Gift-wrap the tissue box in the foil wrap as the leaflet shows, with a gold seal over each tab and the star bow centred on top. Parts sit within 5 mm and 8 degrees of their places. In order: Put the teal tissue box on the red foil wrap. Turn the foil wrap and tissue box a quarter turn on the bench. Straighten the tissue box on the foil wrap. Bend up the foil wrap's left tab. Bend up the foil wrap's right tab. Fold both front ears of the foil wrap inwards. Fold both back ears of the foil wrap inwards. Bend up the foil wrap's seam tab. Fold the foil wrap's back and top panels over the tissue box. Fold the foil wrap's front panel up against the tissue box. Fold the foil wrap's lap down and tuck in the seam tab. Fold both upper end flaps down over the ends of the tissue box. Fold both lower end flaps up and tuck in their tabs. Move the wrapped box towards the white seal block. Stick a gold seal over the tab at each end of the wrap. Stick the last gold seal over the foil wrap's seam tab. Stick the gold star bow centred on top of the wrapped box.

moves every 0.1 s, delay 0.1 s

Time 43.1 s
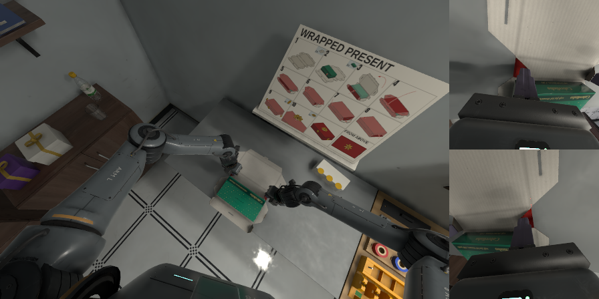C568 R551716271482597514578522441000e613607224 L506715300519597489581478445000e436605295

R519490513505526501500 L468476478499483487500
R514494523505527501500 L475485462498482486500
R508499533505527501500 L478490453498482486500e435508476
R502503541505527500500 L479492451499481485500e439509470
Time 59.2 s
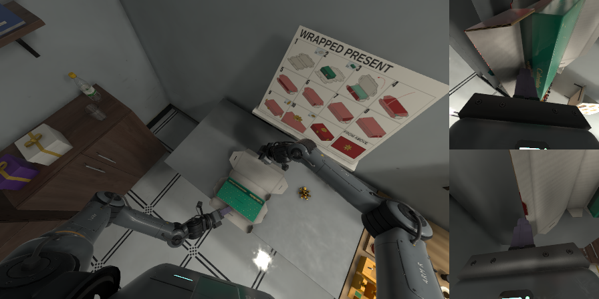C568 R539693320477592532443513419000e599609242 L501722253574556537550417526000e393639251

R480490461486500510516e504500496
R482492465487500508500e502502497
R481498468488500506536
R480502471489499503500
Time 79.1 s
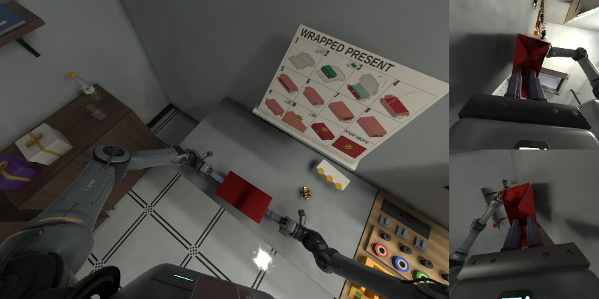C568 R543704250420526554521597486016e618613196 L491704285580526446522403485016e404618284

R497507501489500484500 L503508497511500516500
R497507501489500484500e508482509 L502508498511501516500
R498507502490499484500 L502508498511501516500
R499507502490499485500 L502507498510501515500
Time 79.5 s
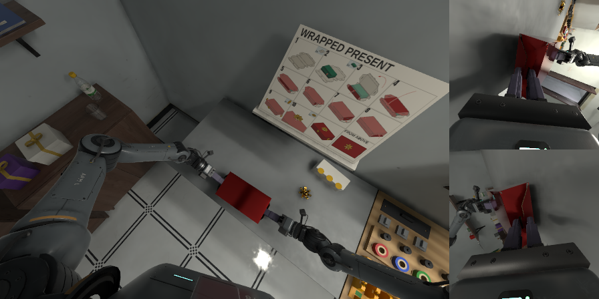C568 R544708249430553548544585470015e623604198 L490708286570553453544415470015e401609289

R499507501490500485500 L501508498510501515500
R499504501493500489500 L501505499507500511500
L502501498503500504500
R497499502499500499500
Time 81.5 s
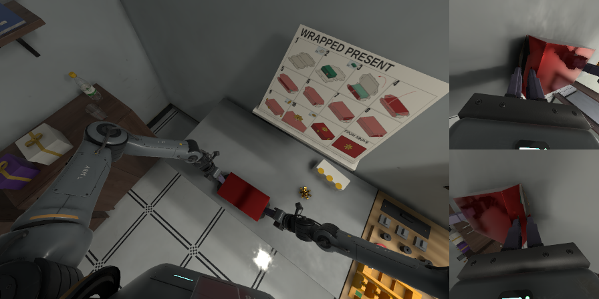C568 R546715250455584530569555453016e623600206 L490715288545584470570446453015e408602294

R498500504501500501500 L503499498499500499500
R497497504504500506500 L504497497496500494500
R496494504507500511500 L504494497493501489500
R495492503509500514500 L504492496491501486500
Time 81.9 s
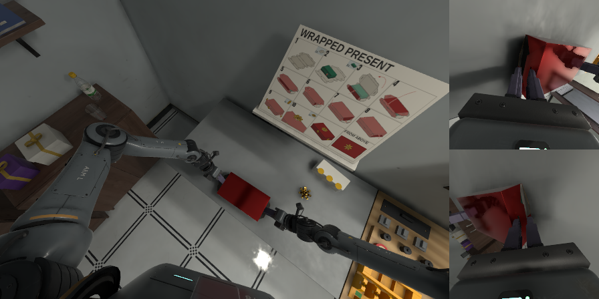C568 R546714251450580533566560455015e623600205 L491715288549580467567441455015e408602294

R496491504511500515500 L505491497490500485500
R496491504511500515500 L506491496489500484500
R495490504511500515500e497508497 L506490496489500484500
R494487505510500515500 L506488496490500484500
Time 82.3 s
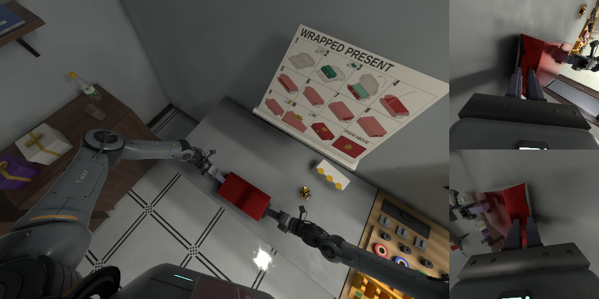C568 R546712251435563543552578465015e624602200 L491712288564563457553422465014e404606291

R494485505510500515500 L506486496491501485500
R494486505510500514500 L506487495491501486500
R496491502509500512500 L503490497491500487500
R498491501508500511500 L501492499492500489500
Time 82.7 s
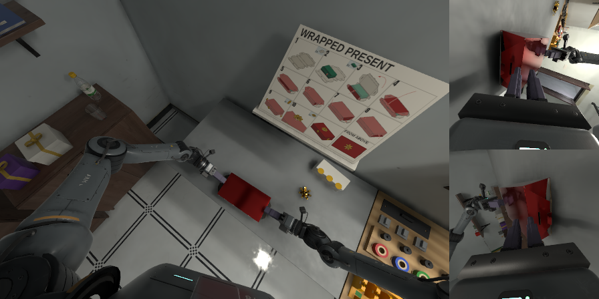C568 R544706252424542551534591477017e622605199 L493706287575542449535409476016e403611288

R499492500506500509500 L501492500494500491500
R501495500504500505500 L501495500497500494500
hold
hold
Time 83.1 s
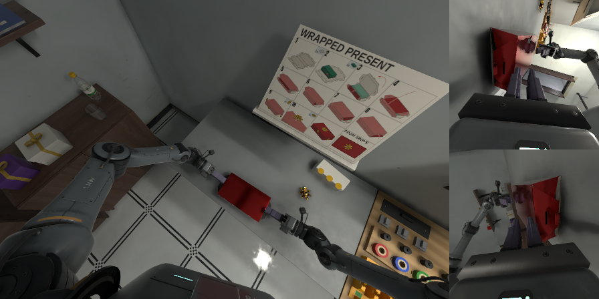C568 R544704252421529553525596484017e620610197 L493704286579530446524404483016e405616285

hold
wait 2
R497499502497500497484 L495501503501500503484
R495499503495500493500 L490503507504499506500
R493498505493500490500 L486505511507499510500
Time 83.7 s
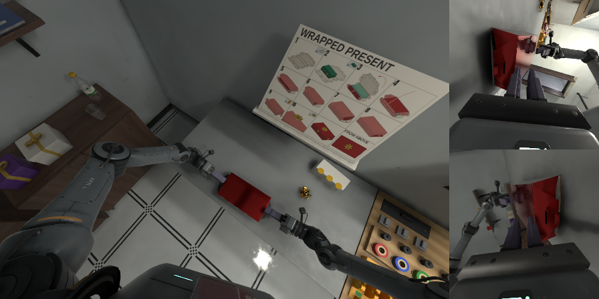C568 R543703252421532553526595482017e620609198 L492704287578531446526405483016e404615286

R491498505491500487500 L483507510508500512500
R491501505490500485500 L487510509508500513500
R491504505490500485500 L492513506508500513500
R491505504490500486500 L495514503509500513500e504487508
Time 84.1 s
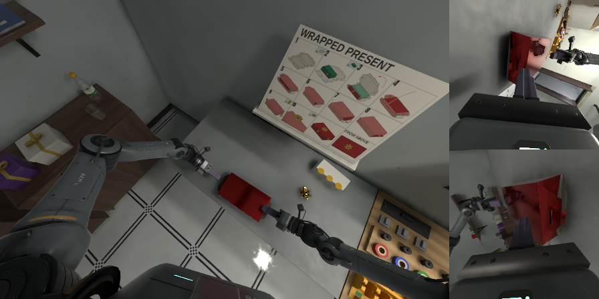C568 R540703255429552548543586471000e623602200 L486707291572550452541413472000e401608289

R491506505490500486500 L496515503509500513500
R492507505490499486500 L497514504509500513500
R492506505491499486500e496499523 L497515502509500513500
R494504503493500489500e495500522 L498517501509500513500
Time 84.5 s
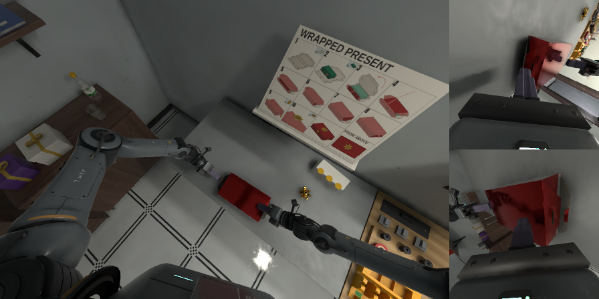C568 R536706257442572538560569460000e623601206 L484714293560569460557427462000e403604292

R496503502495500492500e496500515 L500517500508500513500
R499501501497500496500 L502514499506500510500
L503510499505500507500
R500505500
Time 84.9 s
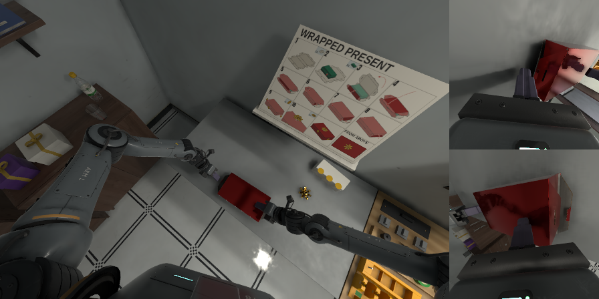C568 R534707258452582532568558455000e621601213 L484721293547583469569444454000e408604294

R500509500
R499509500 L499500501
R500509500
R501509502
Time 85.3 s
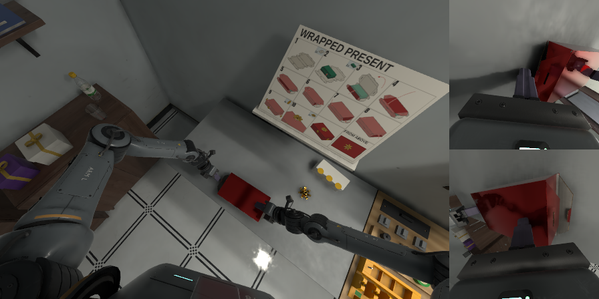C568 R534709258452581532568558455000e620602213 L485722293544585471570447453000e409604294

R502508504
R504508506 L499500500
R505508508
hold
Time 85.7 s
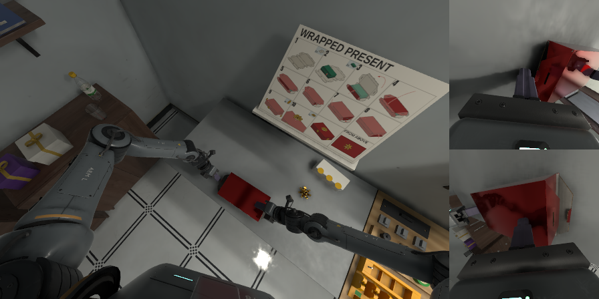C568 R534709258451581532567559454000e620602214 L484722293544585471570447453000e409604294

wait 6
L500499501
hold
hold
hold
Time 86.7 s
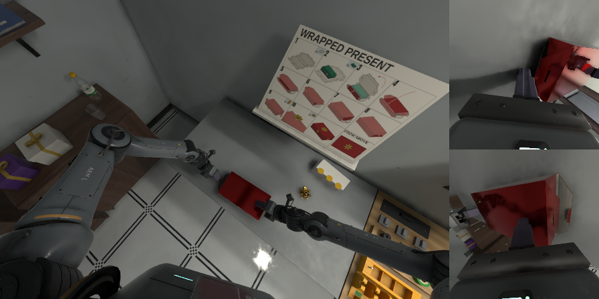C568 R535709259450581532567559455000e620602214 L485722293544585471570447453000e409604294

R503500501
R506493500
R514492493499500498500
R523495486499500498500
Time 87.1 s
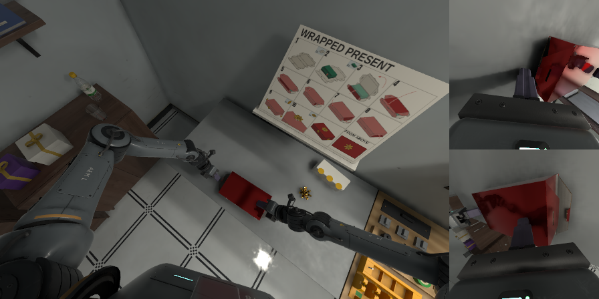C568 R537707259452582532568558454000e621601213 L484722293544585471570447453000e409604294

R529501481499500498500
R531505480499500498500
R529508482499499498500e506490485
R525513485499499498500e503495492
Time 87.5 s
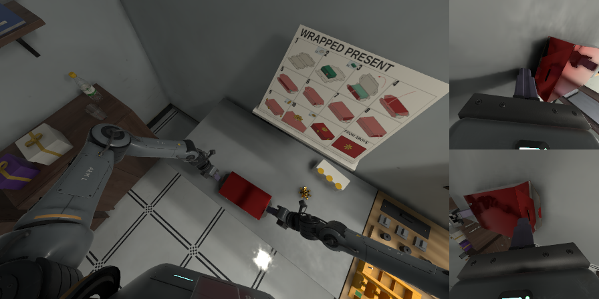C568 R549708251454584530570555454000e625595204 L485722293544585471570447453000e409604294

R516522491 L500500501
R506530496 L501500502
R501527499 L501500502
R499519501 L502500502
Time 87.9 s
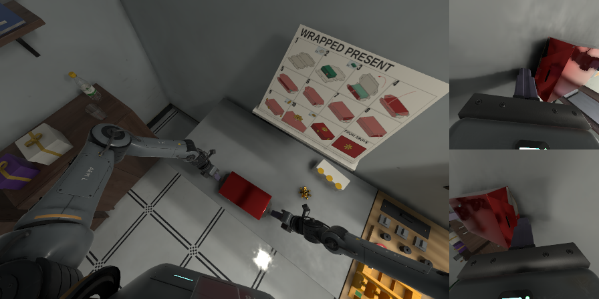C568 R555718248455585529571553454000e625597204 L485722293544585471570447453000e410604294

R495510503 L506501498500499500500
R491503505 L508500495
R490499506 L509499494
R492497506 L509498494
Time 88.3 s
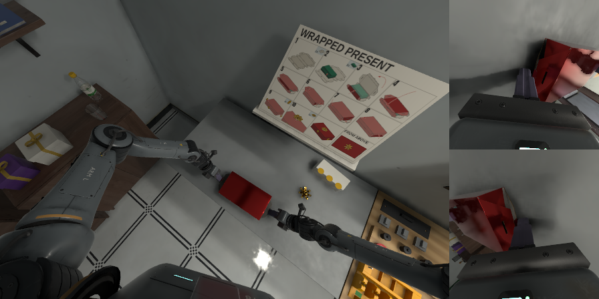C568 R552722249455585529571553454000e623601207 L487722292544585471571447453000e411604294

R493496506 L508496495
R492495505 L506495496
R493495504 L505496497
R496496503 L505497497
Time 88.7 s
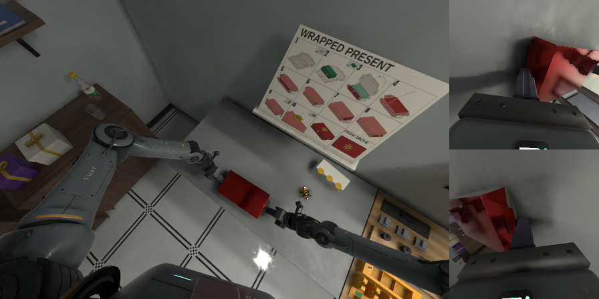C568 R549720251456585529571553454000e622602208 L490720291544585471571447453000e412604294

R498498502 L504498498
hold
hold
hold
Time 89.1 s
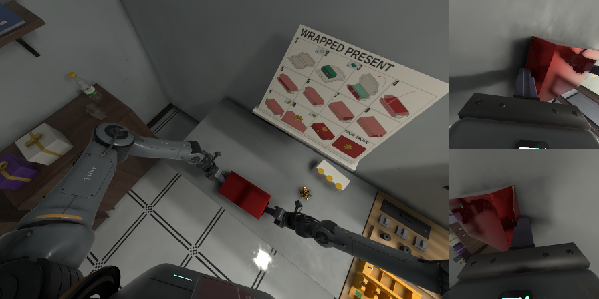C568 R548719252455585529571553454000e622602209 L491720290544585471571447453000e412604294

R498500501
R497500502 L500499499
R496500503 L501499499
R496500503 L502499499
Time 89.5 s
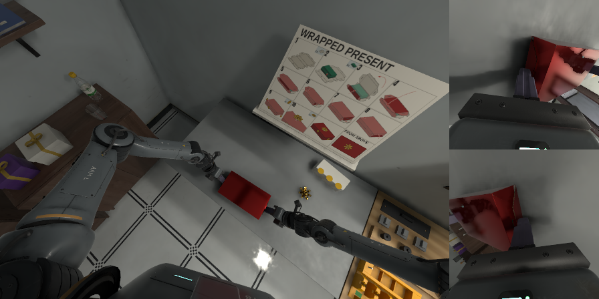C568 R548719253455585529571553454000e622602209 L491719290544585471571447453000e412604294

R496500503 L503499498
R496500503 L504499497
R496500503
hold
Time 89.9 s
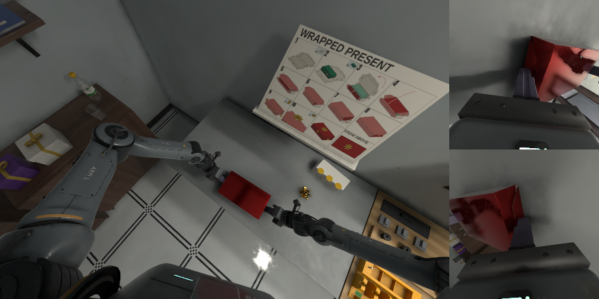C568 R547719253456585529571553454000e621602210 L492719289544585472571448453000e412604294

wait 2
R496499503 L504499497
R494499504 L505499497
R493499505 L506499496
R492499506 L507499495
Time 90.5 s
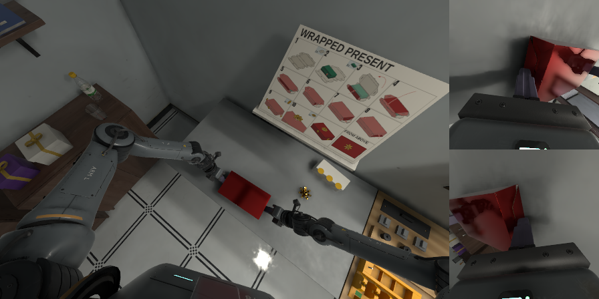C568 R546719253456585529571552453000e621602210 L492719289544585472572448453000e412604294

hold
hold
R491499506 L508498494
R490499507e496502509 L510498492
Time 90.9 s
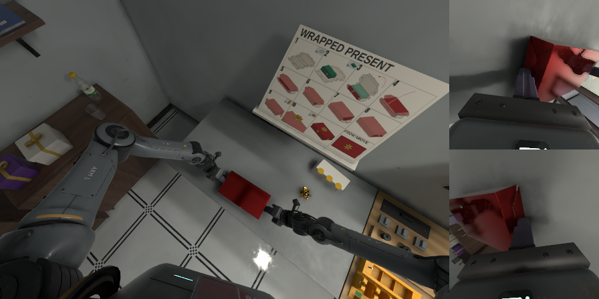C568 R546719253457586528572552453000e621602210 L492719289543586472572449453000e413604294

R488498508e496502509 L512497491
R487498509 L513497491
hold
hold
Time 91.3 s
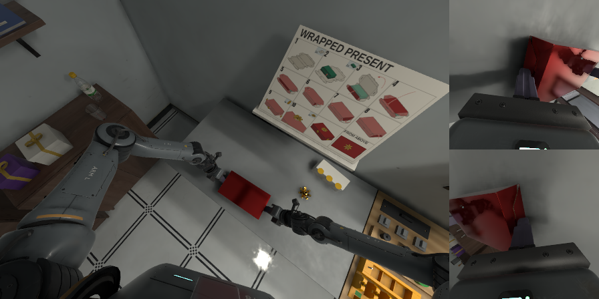C568 R546719254458586528572551453000e621602212 L493720289542587473573450453000e413604295

hold
R486497510 L514497489
R484497511 L516497488
hold
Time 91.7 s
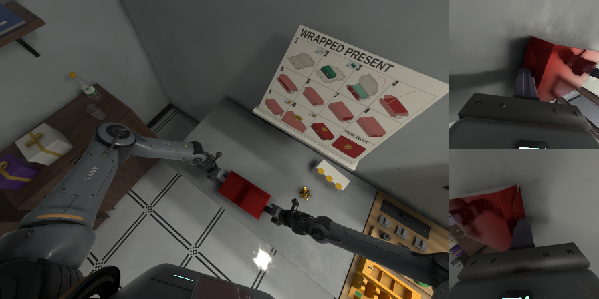C568 R546719254458586528572550452000e621602212 L493719289542587473573450453000e413604295

hold
L515497488
hold
L515497488
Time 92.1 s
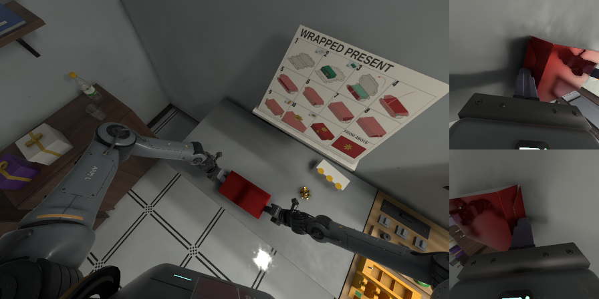C568 R546719254458587527572550452000e620602212 L493719289542587474573451453000e413604295

hold
R486497510 L514498489
R490498507 L510499491
R495499503 L505499495
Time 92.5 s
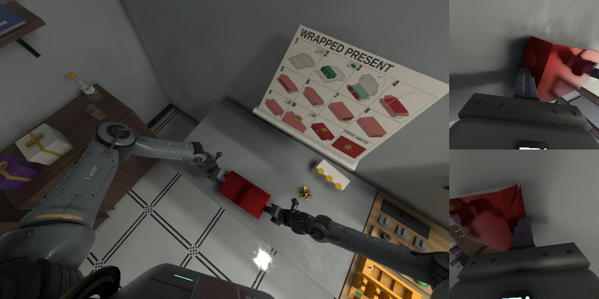C568 R545719254458587527572550452000e620603213 L493719289542587474573451453000e413604295

R499499501 L501500498
R503499498 L497500501
R507499496 L494499503
R508499494 L492498505
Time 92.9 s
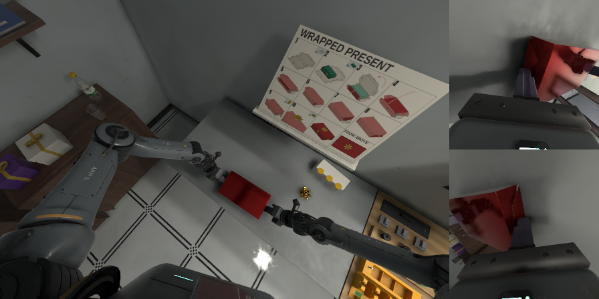C568 R546719253456585529571553454000e621602211 L492719289544585472571448453000e412604294

R506499496 L494499504
hold
hold
hold
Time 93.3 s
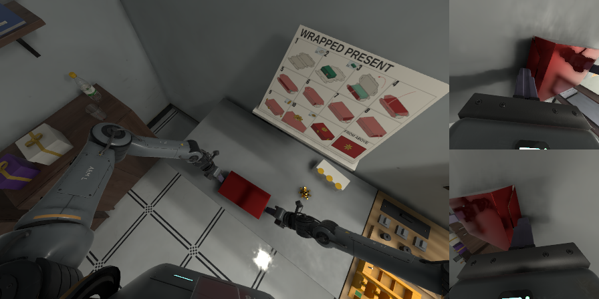C568 R549719252455585529571553454000e622601208 L490719291544585471571447453000e410603294

R500498500503500505516 L500497501496500495516
R500494501506500511500 L500494501493500490500
R501493501508500512500 L499493501492500488500
R501493501508500511500 L500493500492500488500
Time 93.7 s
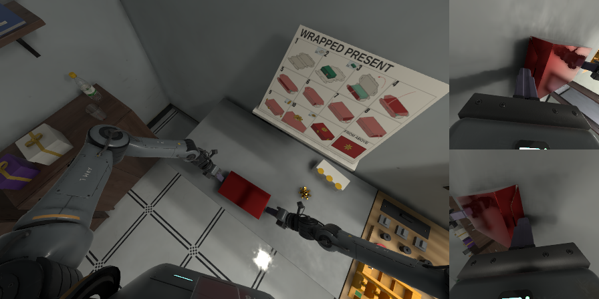C568 R549717252447578534565563457000e623601206 L490717291552578466565437457000e408604293

R496495504505500507500 L504496498495500492500
R491498506502500503500 L509499495
R493500506 L508499496
R497500502 L504499498
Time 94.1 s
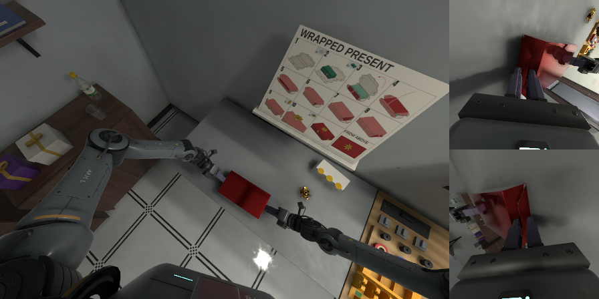C568 R547715254441571539559571461016e623602204 L491716290559571461559429461015e407607292

R497496502 L503495497
R497491502 L503490497
R497488503 L503488498
R497488503 L503489498
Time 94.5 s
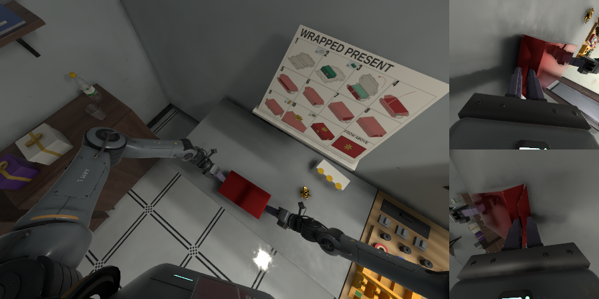C568 R547713253441571538559571461015e623601203 L491713290559571461559429461015e406605292

R497492502 L503493498
hold
hold
hold
R507498503500498500500 L510499494500498500500
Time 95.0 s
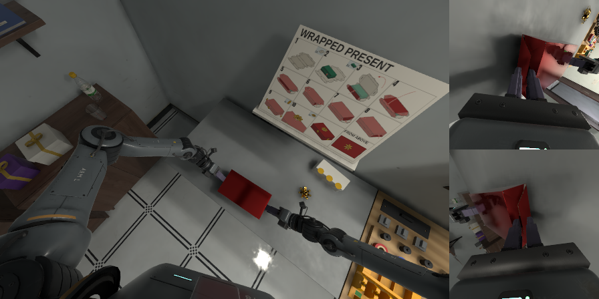C568 R547711253441571539559571461015e624599202 L492711290559571461559430461015e404604293

R518499504500496500500 L518499490500496500500
R530500505501493501500e504489502 L528500487500494499500e507508499
R536501505501491501500e504489504 L533502484500492499500e510511497
R538502506500491500500 L535504483499491499500
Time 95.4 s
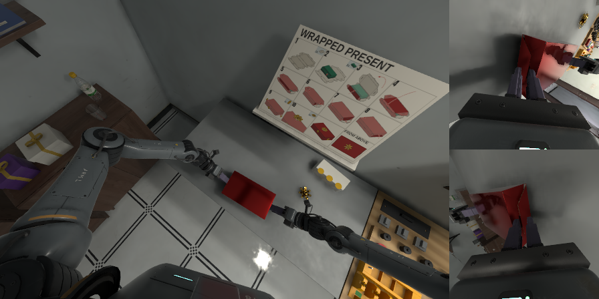C568 R555711254439571535561571465015e626596202 L497711287561571465562430464015e405605292

R537505504500492500500 L534505483499492499500
R528506504501493501500 L528505486500493500500
R518506504501495501500 L521505490500495500500
R507507503500497500500 L512506494
